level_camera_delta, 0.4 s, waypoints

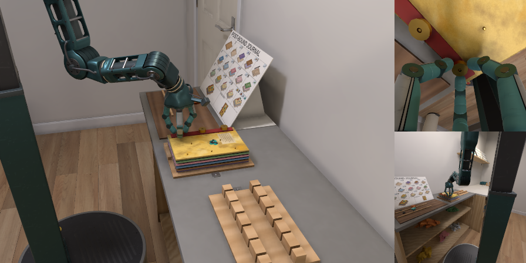R -58 555 990, -1 100 0, -83 -1 -56, 25, tips 0 -21 152, 18 11 153, -17 10 153. Base. Camera 630, 0 49 87, 100 0 0

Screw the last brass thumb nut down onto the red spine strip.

R501501499501480499477t500527483i466480474m534480472 B500500500
